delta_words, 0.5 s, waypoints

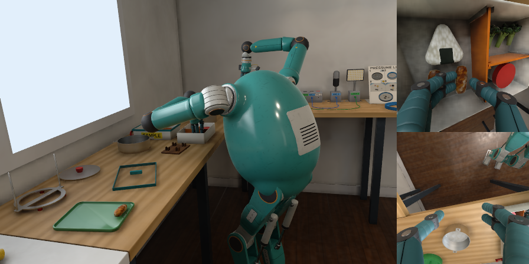R 269 263 1977, -7 100 4, -44 0 -90, 70, tips 0 -44 146, 12 43 147, -12 43 147. L -21 472 1734, 16 93 33, 39 -37 84, 23, tips 0 20 146, 12 -19 146, -12 -20 146. Base. Camera 507, -2 26 97, 100 7 0

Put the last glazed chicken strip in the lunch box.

R down 1 tipaway 0 open 1t500500500i500500500m500500500 L left 1 up 30 tipaway 0 open 2t500501500i500498500m500500500 B500500500
